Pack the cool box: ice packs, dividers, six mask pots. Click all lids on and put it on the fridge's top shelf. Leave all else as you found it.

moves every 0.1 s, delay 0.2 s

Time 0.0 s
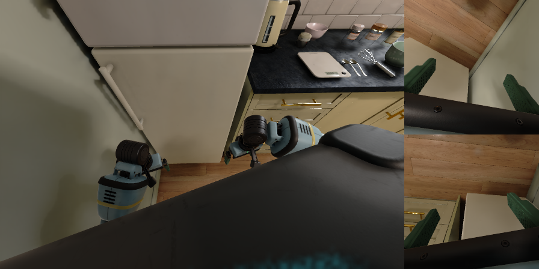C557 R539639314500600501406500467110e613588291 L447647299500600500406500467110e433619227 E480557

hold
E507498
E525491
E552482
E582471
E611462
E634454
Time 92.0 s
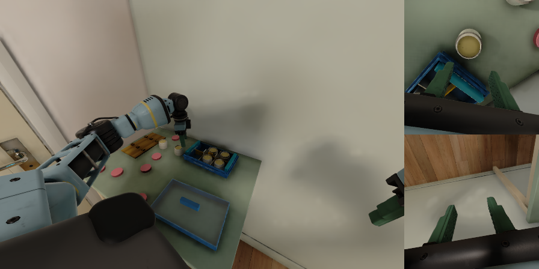C532 R586565282507599513411500546050e615534209 L474599398506600500501500600058e418557342 E541532

L454500516500500503500e487493495
L459500515501499502500e490495497
L467501512500499502500e494497497
L482500507
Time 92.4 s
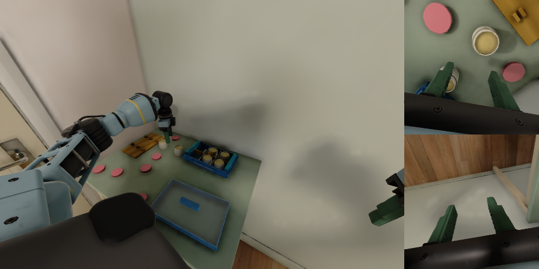C532 R586565282507599513411500546050e615534209 L453599405502600500500500600058e412554340 E541532

L495500502
hold
hold
L502508499
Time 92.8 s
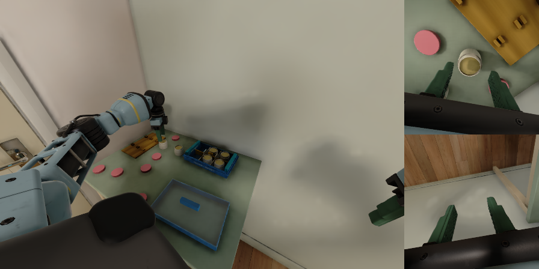C532 R586565282507599513411500546050e615534209 L444599408500600500499500600058e410553339 E541532

L503516499
L502518499
L501516499
L501510499
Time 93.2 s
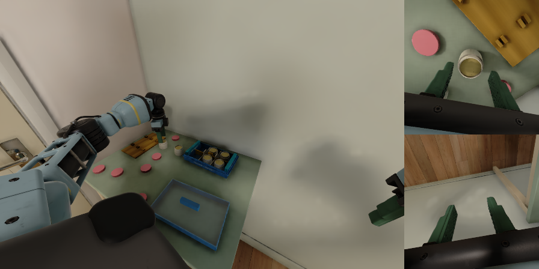C532 R586565282507599513411500546050e615534209 L445603408500600500499500600058e410555339 E541532

L500503500501500500500
L500500500
L500500500500500500460
L500500500500500500460
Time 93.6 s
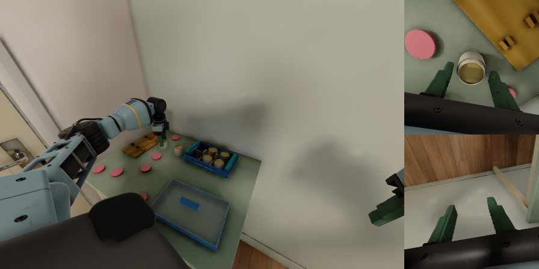C532 R586565282507599513411500546050e615534209 L445607408500600500499500600058e410556339 E541532

L500500500500500500460
L500500500500500500490
L500497500500500500490
L500486500500500500490
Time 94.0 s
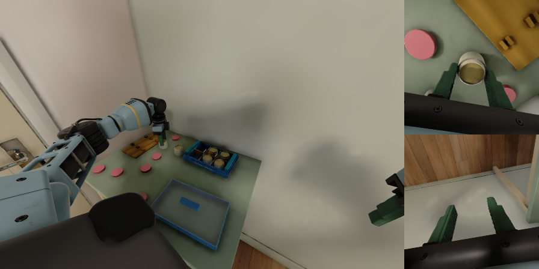C532 R586565282507599513411500546050e615534209 L445607408500600501499499600045e409556339 E541532

L501472499
L508463498500502500500
L518462496500505501500
L533476492500510501500
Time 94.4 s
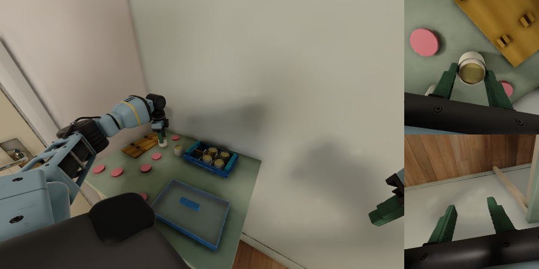C532 R586565282507599513411500546050e615534209 L445601408500600501499499600045e410554339 E541532

L545492490499513500500
L550501489499514500500e524502508
L550502489500515500500e524501507
L550501488500515499500e526501507
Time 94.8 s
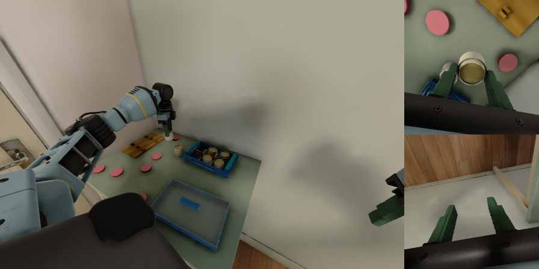C532 R586565282507599513411500546050e615534209 L458591405500600500513500599045e416553342 E541532

L550501488500515499500e529502507
L550502488500514500500e532502506
L549502489500514500500e534501505
L543500490500513500500e530499503
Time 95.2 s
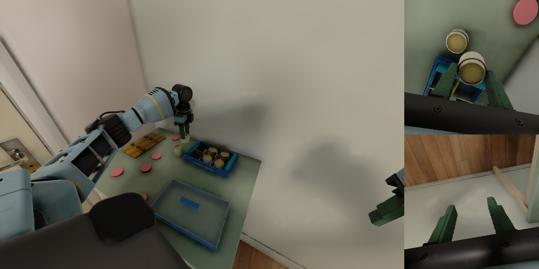C532 R586565282507599513411500546050e615534209 L480591400500600500535500594045e428553345 E541532

L533501492500510500500
L518501496500505499500
L506500499
hold
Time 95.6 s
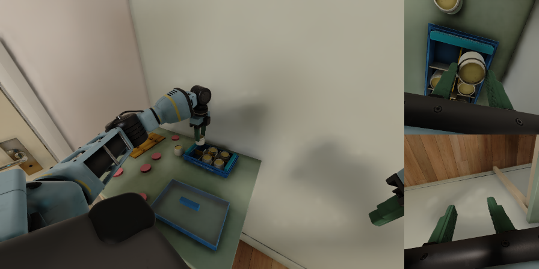C532 R586565282507599513411500546050e615533209 L499591395499600500552500586045e441553346 E541532

hold
L501508501500500501500
L502518501
L502523501
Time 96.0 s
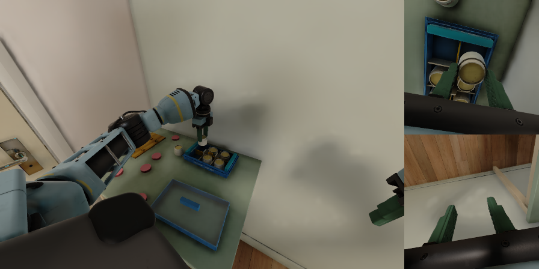C532 R586565282507599513411500546050e615533209 L500592395500600500553500585045e442553346 E541532

L500523500
L500521500
L499519500
L500512500
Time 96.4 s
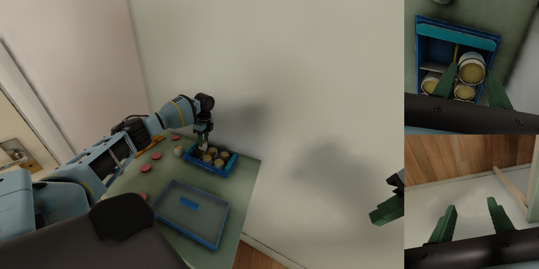C532 R586565282507599513411500546050e615533209 L501600395499600500553500585045e442557346 E541532

L500506500500500500510
L500503500499500500507
L500502501
L500497500
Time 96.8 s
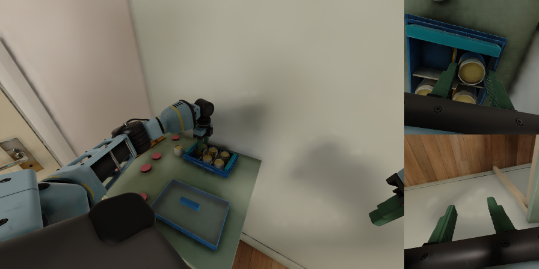C532 R586565282507599513411500546050e615533209 L501606395500600501553500585054e442559346 E541532

L498491500500500501500
L493483500500499501500
L485480499500496500500
L470487498500492500500
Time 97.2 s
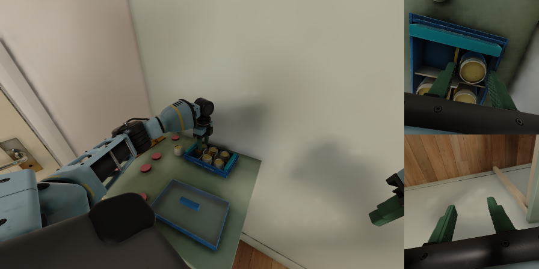C532 R586565282507599513411500546050e615533209 L501604395499600500553500585052e442559345 E541532

L456496499500488500506
L450501499500487500500
L451501498500487500500e457496491
L458501498499489500500e465494491
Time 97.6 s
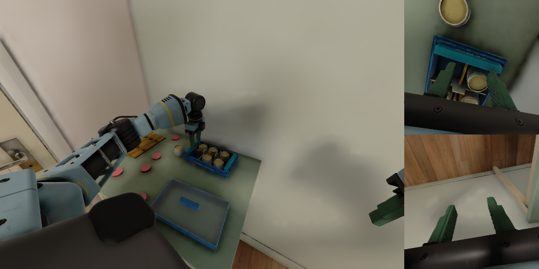C532 R586565282507599513411500546050e615533209 L488599395499600500543500590054e431557345 E541532

L467501499499491500500
L481501500
hold
L500500500500500500500
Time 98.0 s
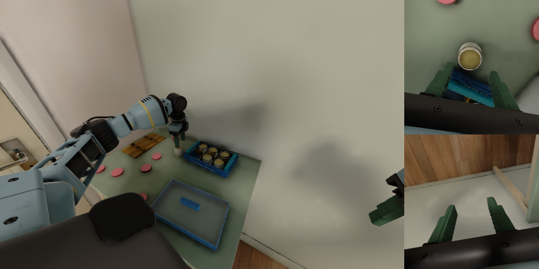C532 R586565282507599513411500546050e615534209 L470599394500600500527500596058e415556341 E541532

hold
L500501500
L501508499
L503515498
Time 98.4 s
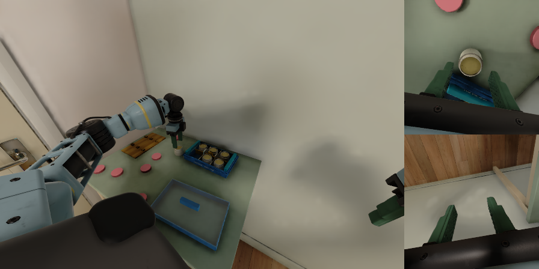C532 R586565282507599513411500546050e615534209 L468600394500600500526500597058e414556341 E541532

L502518499500500499500
L501516500
L500509499
hold
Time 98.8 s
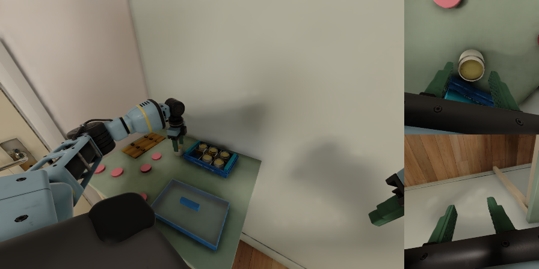C532 R586565282507599513411500546050e615534209 L469606394500600500526500597058e414557340 E541532

L500500500
L500500500500499500460
L500500500500500500460
L500500500500500500460
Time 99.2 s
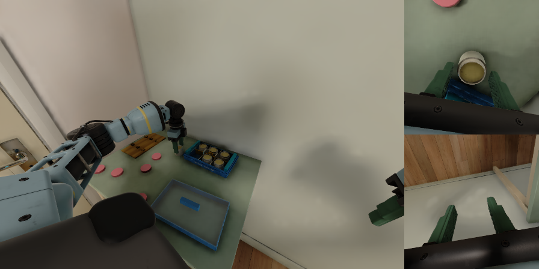C532 R586565282507599513411500546050e615534209 L469607394501600500525500597058e413558340 E541532

L500500500500500500490
L500497500500500500490
L500485500500500500490
L502470500
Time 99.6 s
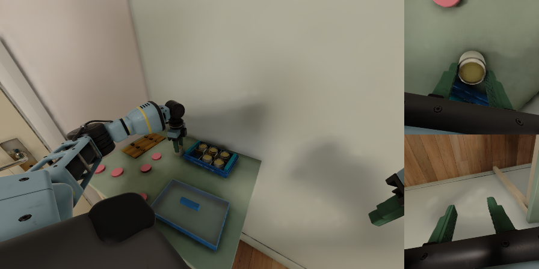C532 R586565282507599513411500546050e615534209 L469607394501600500525500597045e413558340 E541532

L510462495500497500500
L521464488500494501500
L534479481500491501500
L543495477500488500500e522500507
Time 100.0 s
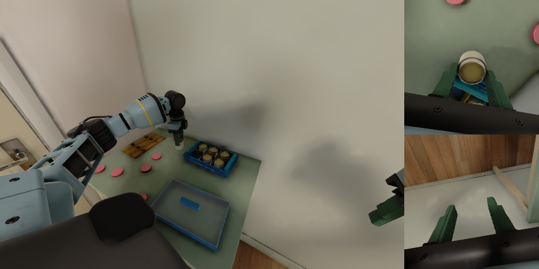C532 R586565282507599513411500546050e615534209 L472594392501600500522500598045e415556341 E541532

L541502478500489500500
L533502482500491499500
L519501490500495499500
hold
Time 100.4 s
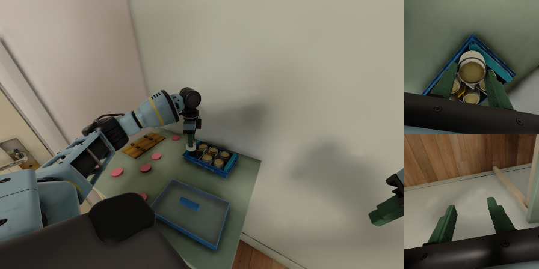C532 R586565282507599513411500546050e615534209 L489591383500600500507500600045e423555344 E541532

hold
L499500500
L500501500
L501508503
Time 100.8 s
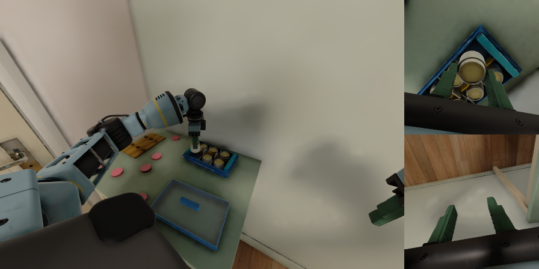C532 R586565282507599513411500546050e615534209 L492591381500600500504500600045e426556344 E541532

L502517505
L502522504
L501523501
L500522500
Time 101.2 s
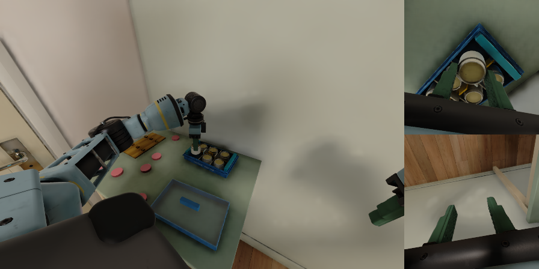C532 R586565282507599513411500546050e615534209 L492596382500600500504500600045e427557344 E541532

L499520500
L499513500
L500505500500500500510
L500502500500500500507
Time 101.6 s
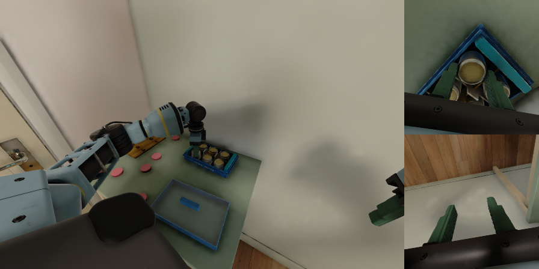C532 R586565282507599513411500546050e615534209 L493606383500600500504500600045e426561343 E541532

hold
hold
L500501500
L500496500
